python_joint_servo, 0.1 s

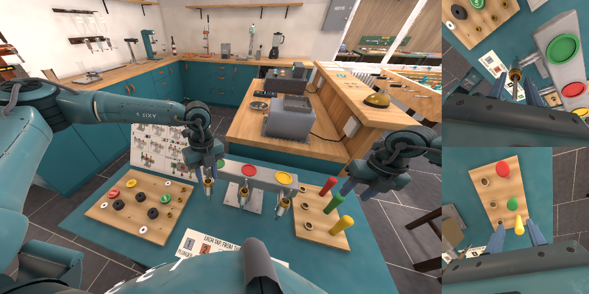R joints 111 63 -123 104 -84 74 -138, 441 -340 186, 0 0 -100, -10 -100 0, 46. L joints 100 38 -104 110 -77 77 -72, 396 115 212, -12 -9 -99, 63 -78 0, 37. Torso joints 454. Base. Head 11 40. Camera 113 16 591, 75 15 -64, 19 -98 0
right.servo_j([1.935, 1.101, -2.149, 1.807, -1.462, 1.293, -2.400])
right.gripper.move(0.046)
left.servo_j([1.748, 0.668, -1.820, 1.922, -1.344, 1.349, -1.265])
left.gripper.move(0.037)
torso.move(0.454)
base.move(0.000, 0.000, 0.000)
head.move(0.193, 0.700)

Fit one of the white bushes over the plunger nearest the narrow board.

right.servo_j([1.935, 1.102, -2.149, 1.807, -1.463, 1.292, -2.400])
left.servo_j([1.773, 0.667, -1.829, 1.923, -1.323, 1.349, -1.267])
